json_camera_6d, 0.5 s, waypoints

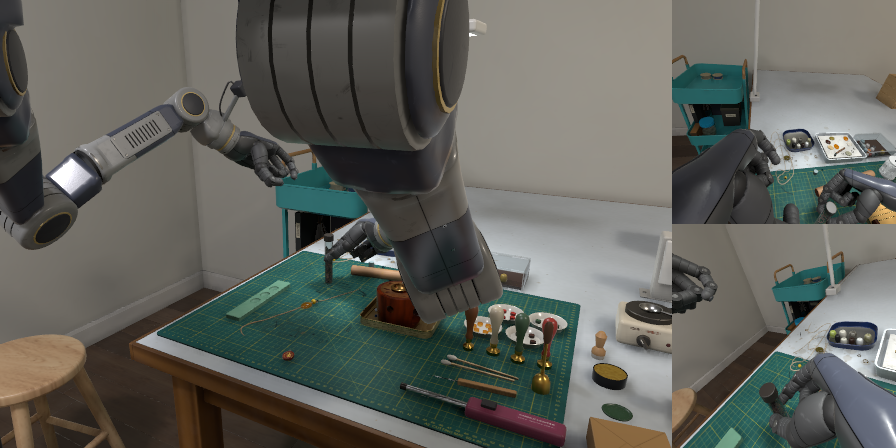R -9 59 964, -78 55 28, 16 -26 95, 4, tips 15 33 124, 16 59 125, 7 45 63, -10 42 56, -22 42 51. L -92 -82 971, 62 78 -1, -35 27 -90, 32, tips 16 -15 108, 15 -79 109, 7 -44 74, -10 -40 66, -22 -39 60. Camera 401, 0 -96 -29
{"right": {"position": [-0.009, 0.059, 0.964], "rotation": [-0.599, -0.792, -0.118, 0.158, -0.262, 0.952], "gripper": 0.004, "thumb": [0.015, 0.033, 0.124], "index": [0.016, 0.059, 0.125], "middle": [0.007, 0.045, 0.063], "ring": [-0.010, 0.042, 0.056], "little": [-0.022, 0.042, 0.051]}, "left": {"position": [-0.092, -0.082, 0.971], "rotation": [0.699, -0.560, -0.444, -0.352, 0.271, -0.896], "gripper": 0.032, "thumb": [0.016, -0.015, 0.108], "index": [0.015, -0.079, 0.109], "middle": [0.007, -0.044, 0.074], "ring": [-0.010, -0.040, 0.066], "little": [-0.022, -0.039, 0.060]}}

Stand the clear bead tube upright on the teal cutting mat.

{"right": {"position": [-0.009, 0.060, 0.964], "rotation": [-0.599, -0.791, -0.124, 0.158, -0.268, 0.950], "gripper": 0.000, "thumb": [0.016, 0.044, 0.121], "index": [0.017, 0.047, 0.121], "middle": [0.007, 0.045, 0.063], "ring": [-0.010, 0.043, 0.056], "little": [-0.021, 0.041, 0.052]}, "left": {"position": [-0.093, -0.082, 0.971], "rotation": [0.709, -0.549, -0.442, -0.352, 0.269, -0.897], "gripper": 0.032, "thumb": [0.016, -0.015, 0.108], "index": [0.016, -0.079, 0.110], "middle": [0.007, -0.044, 0.074], "ring": [-0.010, -0.040, 0.066], "little": [-0.022, -0.039, 0.060]}}
